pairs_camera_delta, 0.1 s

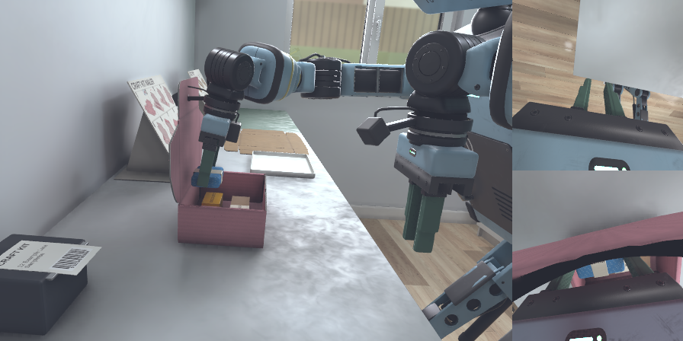R -99 6 805, -24 93 27, 2 -27 96, 82. L 203 82 505, -6 96 27, -1 -27 96, 24. Base. Camera 343, 6 -96 -27

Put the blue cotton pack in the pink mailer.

R: position x=-1 y=+7 z=+2 rotation rx=+0.2 ry=+0.0 rz=+0.0 grip=-9 | L: position x=+0 y=+0 z=-1 | base forward=+0 left=+0 turn_left=+0.0
